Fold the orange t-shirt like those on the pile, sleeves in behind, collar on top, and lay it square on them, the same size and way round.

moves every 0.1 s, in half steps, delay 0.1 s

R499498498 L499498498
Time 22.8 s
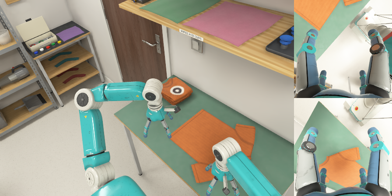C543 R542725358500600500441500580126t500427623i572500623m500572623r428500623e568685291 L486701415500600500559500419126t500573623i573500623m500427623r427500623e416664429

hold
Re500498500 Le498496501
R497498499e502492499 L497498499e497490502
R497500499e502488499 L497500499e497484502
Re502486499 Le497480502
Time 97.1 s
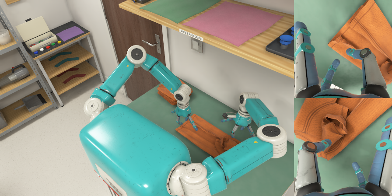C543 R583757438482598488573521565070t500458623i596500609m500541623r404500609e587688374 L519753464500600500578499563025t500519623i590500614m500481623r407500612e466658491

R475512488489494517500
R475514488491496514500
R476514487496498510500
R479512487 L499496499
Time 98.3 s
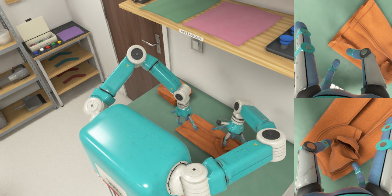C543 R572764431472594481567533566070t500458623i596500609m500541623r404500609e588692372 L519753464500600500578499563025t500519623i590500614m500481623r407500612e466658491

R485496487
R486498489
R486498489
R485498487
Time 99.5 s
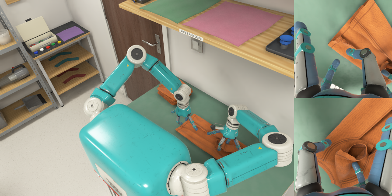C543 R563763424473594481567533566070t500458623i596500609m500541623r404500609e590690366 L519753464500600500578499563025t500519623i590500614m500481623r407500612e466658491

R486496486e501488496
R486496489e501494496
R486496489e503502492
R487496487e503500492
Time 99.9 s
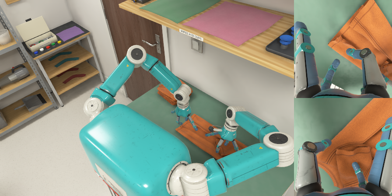C543 R560762422473594481567533566070t500458623i596500609m500541623r404500609e590688365 L519753464501600500578499563025t500519623i590500614m500481623r407500612e466658491

R486498486
R486498486
R486498486
R487498487
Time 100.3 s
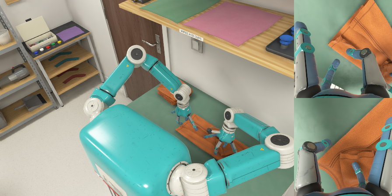C543 R557763419473594481567533566070t500458623i596500609m500541623r404500609e591688363 L519753464501600500578499563025t500519623i590500614m500481623r407500612e466658491

R487498487
R486498486
R487498487
R492498491
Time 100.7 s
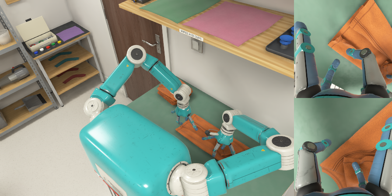C543 R555763416473594481567533566070t500458623i596500609m500541623r404500609e591688362 L519753464500600500578499563025t500519623i590500614m500481623r407500612e466658491

hold
hold
hold
R506484500503490497500t500508500m500492500 L497498497500512500500t500502500m500499500
R511472500509482494500t500512500m500488500 L493498496500524500500e500498500
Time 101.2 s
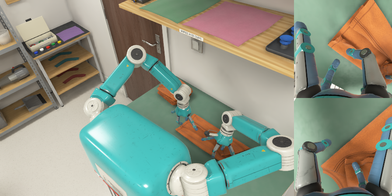C543 R555763416473594481567533567070t500458623i596500609m500541623r404500609e591688361 L519753464500600500578499562025t500519623i590500614m500481623r407500612e466658491

R513468502511480494500t500512500m500488500 L492496494500530500500
R513472502513478493500t500512500m500488500 L493496493500530500500m500499500
R514474503511478492500t500509500m500491500 L493498493500530500500
R513478504510478493500t500509497i499500501m500487496r501500501 L494498494500528500500
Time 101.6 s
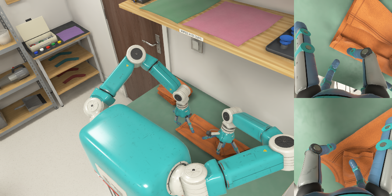C543 R558757416480597485557524579042t500473623i596500609m500528623r404500609e591684359 L518753463500600500590500543028t500521623i590500614m500480623r407500612e466658492

R514484506511476494500t500503500i500500499m500497500r499500500 L494496494500528500500
R513490507510474496500t500506498i499500500m500491497r501500500 L494496494500530500500
R513492510507470496500t500516493i498500502m500478489r502500502 L494498494500530500500
R513494510506464497500t500502499i502500498m500497499r500500499 L494498494500528500500
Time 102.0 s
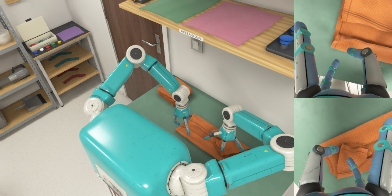C543 R562754419487599489539515591020t500483621i593500611m500516620r406500611e591682358 L517753462500600500598500520028t500521623i590500614m500479623r407500612e465659493

R514494511506462500500t500510496i501500499m500485493r500500499 L497498494500528500500
R514496511506462500500t500491505i503500497m500512507r497500497 L497496494500528500500
R513496513506462497500i503500497m500510505r498500498 L497496494500528500500
R514496514506462497500i503500497r498500498e497498511 L497498494500530500500
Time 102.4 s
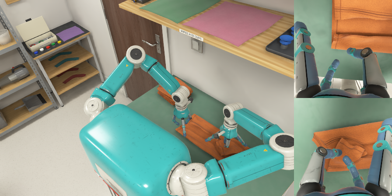C543 R565754421490599490515511598012t500486620i593500612m500511619r408500612e591682359 L516753461500600500600500502028t500521623i590500614m500479623r407500612e465660493

R515496516504464499500e497498511 L497498494500530500500
R517496514504464499500e497496508 L499498496500530500500
R514496514507462499500 L499498496499528501500
R514496514507462499500 L499496496499528501500e501504501
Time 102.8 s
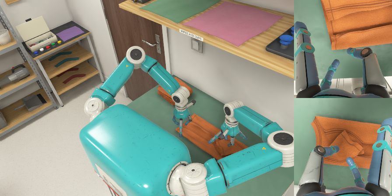C543 R568754424494599491488508599027t500479623i592500612m500520623r409500613e591682362 L516753460500600500598500479028t500521623i590500614m500479623r407500611e465661494

R515496516504462499500i505500495 L501496496499528499500
R514496517504462499500 L501498496500528497500
R513498516507462499500 L501500496500528500500
R513496516507464499500i503500497 L503498494500526500500
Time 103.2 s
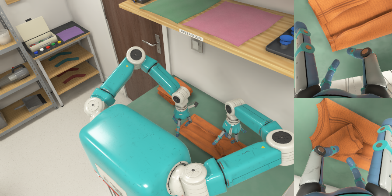C543 R572753429497600495457504590028t500479623i593500611m500520623r410500613e590683363 L516753459500600500590500457028t500521623i590500614m500479623r407500611e465663495

R514496514506464497500i503500497 L504498493500526500500
R513496516506462497500 L504498493500526500500
R510498516504462499500 L506500492500526500500
R508498514504462499500 L507500490500528500500
